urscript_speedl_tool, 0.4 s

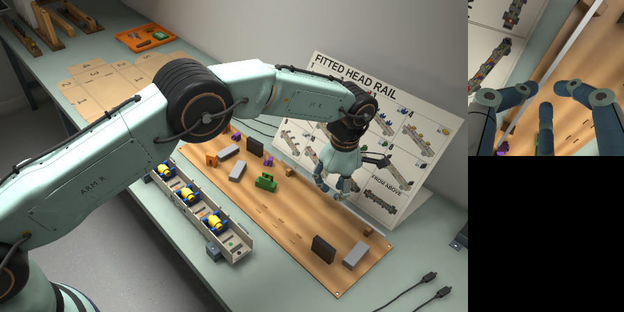R 230 685 625, 2 100 2, -76 3 -65, 22, tips 0 -19 147, 17 9 146, -17 10 147. Base. Camera 752, -1 67 74, 100 2 0

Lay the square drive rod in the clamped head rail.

speedl(in_tool([0.011, -0.006, 0.018, 0.01, 0.01, 0.05]), a=5)
rq_move(214)
set_thumb([0.000, 0.000, 0.000])
set_index([0.000, 0.000, 0.000])
set_middle([0.000, 0.000, 0.000])
set_base([0.000, 0.000, 0.000])
